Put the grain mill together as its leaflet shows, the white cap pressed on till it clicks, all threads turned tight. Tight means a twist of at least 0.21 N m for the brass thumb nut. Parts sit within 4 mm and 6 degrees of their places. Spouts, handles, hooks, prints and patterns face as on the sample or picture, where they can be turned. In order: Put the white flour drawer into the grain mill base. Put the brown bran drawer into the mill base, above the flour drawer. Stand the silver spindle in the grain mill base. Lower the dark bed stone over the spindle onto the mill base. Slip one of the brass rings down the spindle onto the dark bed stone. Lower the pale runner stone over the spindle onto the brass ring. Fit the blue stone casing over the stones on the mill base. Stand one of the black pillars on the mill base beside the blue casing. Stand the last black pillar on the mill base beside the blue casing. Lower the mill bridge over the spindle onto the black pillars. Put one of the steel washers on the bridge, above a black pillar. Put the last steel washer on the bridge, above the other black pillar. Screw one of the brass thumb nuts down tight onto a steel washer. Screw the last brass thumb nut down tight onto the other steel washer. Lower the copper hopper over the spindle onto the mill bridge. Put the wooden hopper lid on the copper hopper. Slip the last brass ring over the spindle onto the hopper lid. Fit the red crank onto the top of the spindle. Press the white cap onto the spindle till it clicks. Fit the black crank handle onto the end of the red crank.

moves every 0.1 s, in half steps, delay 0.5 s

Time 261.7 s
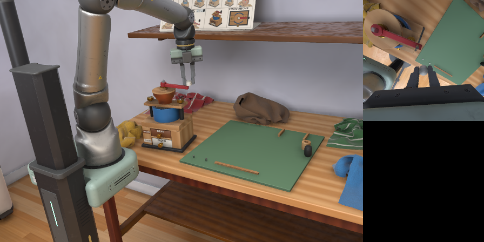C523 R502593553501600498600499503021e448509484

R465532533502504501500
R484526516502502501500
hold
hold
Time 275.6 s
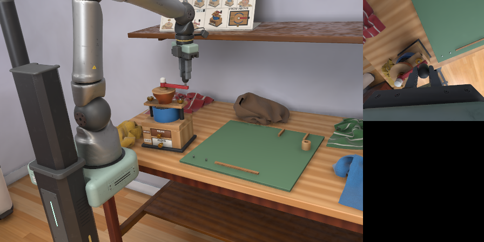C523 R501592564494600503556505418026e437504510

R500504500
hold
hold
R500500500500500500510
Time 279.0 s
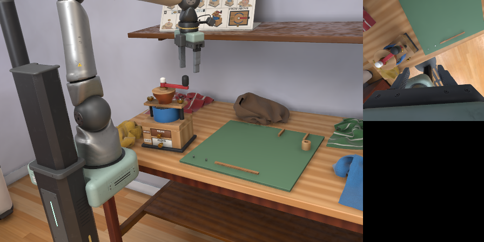C523 R505578540494600502556505418070e421504520

done
